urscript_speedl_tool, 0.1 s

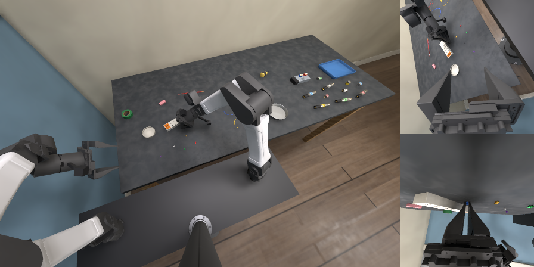R -101 675 410, -73 68 -5, 6 0 -100, 6. L -312 492 169, 55 72 42, 2 49 -87, 75. Camera 688, 0 88 48, 100 0 0

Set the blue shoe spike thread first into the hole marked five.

speedl(in_tool([0.001, 0.019, -0.018, -0.05, 0.05, 0.06]), a=5) # right
rq_move(242) # right
speedl(in_tool([0.000, 0.000, 0.000, 0.00, 0.00, 0.00]), a=5) # left
rq_move(0) # left
